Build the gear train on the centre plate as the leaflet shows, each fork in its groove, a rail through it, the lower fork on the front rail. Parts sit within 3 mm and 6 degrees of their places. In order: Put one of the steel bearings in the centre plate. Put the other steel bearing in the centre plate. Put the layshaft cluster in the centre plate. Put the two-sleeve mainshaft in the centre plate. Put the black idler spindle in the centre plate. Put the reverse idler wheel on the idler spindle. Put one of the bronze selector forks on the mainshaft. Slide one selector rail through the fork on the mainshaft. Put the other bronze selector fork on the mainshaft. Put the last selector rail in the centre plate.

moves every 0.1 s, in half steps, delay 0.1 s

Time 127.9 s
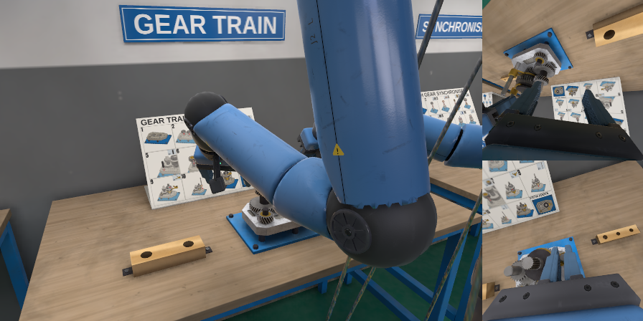C521 R542579454480576562595500530012e622545377 L491575415512579561402500520080e532541316

hold
R500500500500500500516
hold
hold
hold
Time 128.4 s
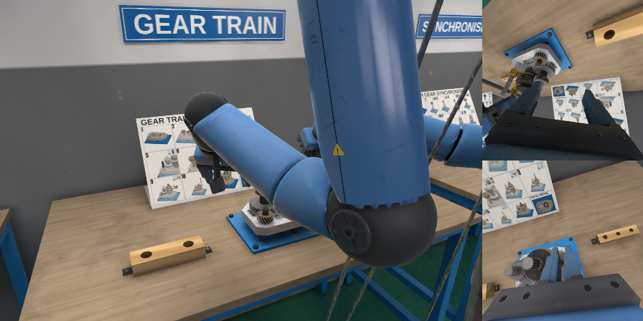C521 R542579454480576562595500530012e622545377 L491575414512579561402500520080e532541316

hold
hold
R500494500
R499480498
R502462499500502500500
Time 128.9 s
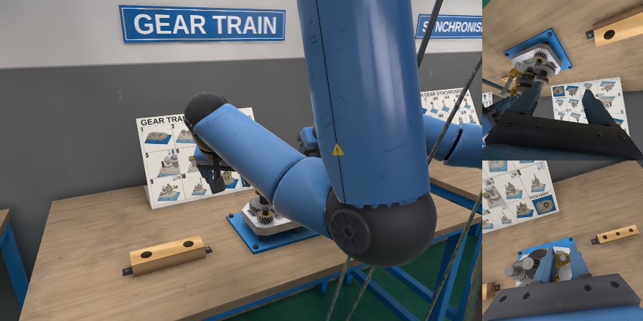C521 R542578454480576562595500530028e622545377 L491575415512579561402500520080e532541316

R508444503499506503500
R517444508499510503500
R536468517500512500500
R555494526499514498540
R569506529500516496540
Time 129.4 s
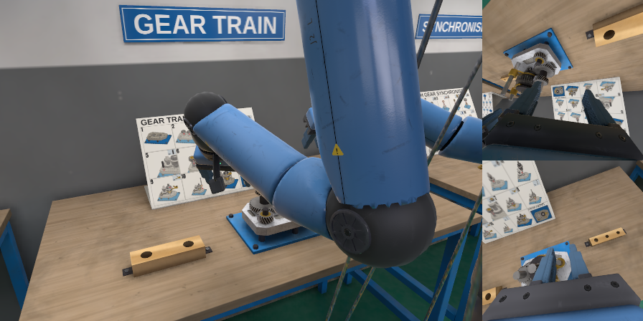C521 R548567456484576563597501523028e621545377 L491575415512579561402500520080e532541316

R577502532500520496540
R583486536499524498540
R578472534500526500538
R556474524500520500500
R532482514500512500500
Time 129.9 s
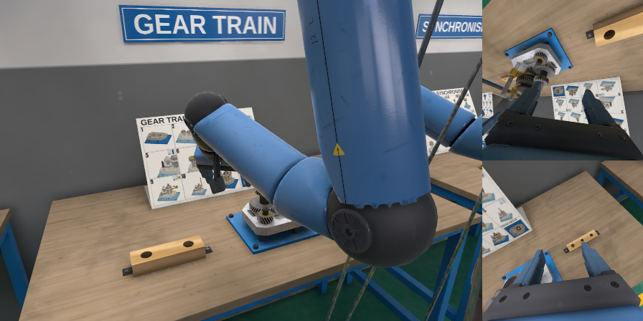C521 R569564465498577564600500503078e622545373 L491575415512579561402500520080e532541316

R514492507502506499500
hold
hold
hold
hold
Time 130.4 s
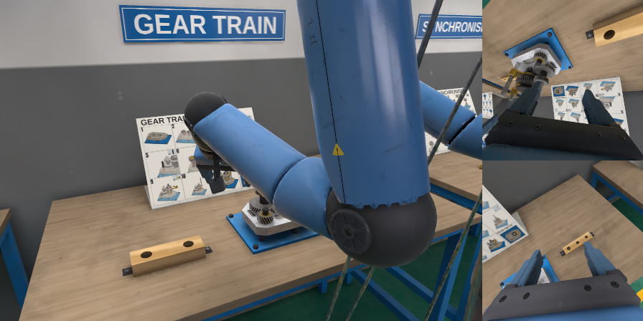C521 R572563466501577564600500499080e621545373 L491575415512579561402500520080e532541316

hold
hold
hold
R500498500
hold
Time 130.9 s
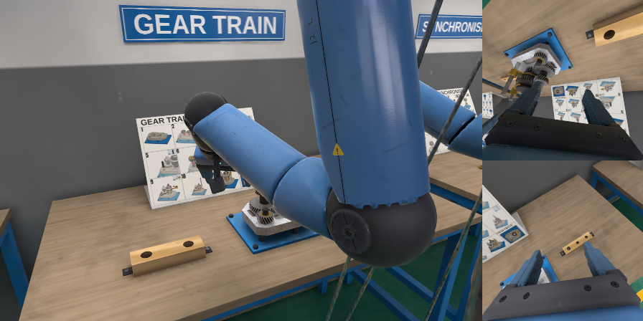C521 R572563466501577564600500499080e621545373 L491575415512579561402500520080e532541316

done
